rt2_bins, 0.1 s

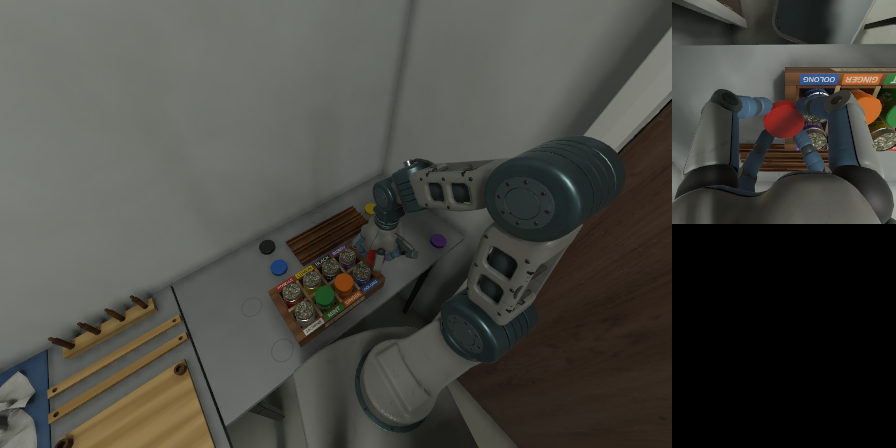R 371 -102 113, 4 1 -100, 45 89 3, 48, tips 0 -34 156, 33 0 157, 0 33 157, -33 0 157. Base. Camera 13 139 756, 61 -20 -77, -31 -95 0

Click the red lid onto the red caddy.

0 127 146 131 129 126 128 203 128 128 128 128 128 128 128 128 128 128 128 128 128 128 128
